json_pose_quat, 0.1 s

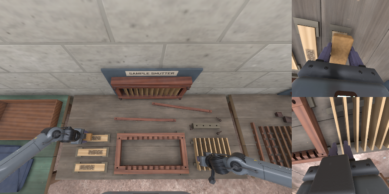R 119 -356 88, 0 0 -100, 0 -100 0, 23. L 257 441 39, 0 0 -100, 100 -1 0, 53. Base. Head 0 69. Camera 216 0 943, 36 0 -93, 0 -100 0
{"right": {"position": [0.119, -0.356, 0.088], "rotation": [0.001, 1.000, 0.001, -0.001], "gripper": 0.023}, "left": {"position": [0.257, 0.441, 0.039], "rotation": [0.001, 0.710, 0.704, 0.002], "gripper": 0.053}, "base": [0.000, 0.000, 0.000], "head": [-0.002, 1.200]}

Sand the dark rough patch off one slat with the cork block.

{"right": {"position": [0.119, -0.356, 0.089], "rotation": [0.002, 1.000, 0.001, -0.001]}, "left": {"position": [0.248, 0.447, 0.030], "rotation": [0.000, 0.708, 0.706, 0.003], "gripper": 0.043}}
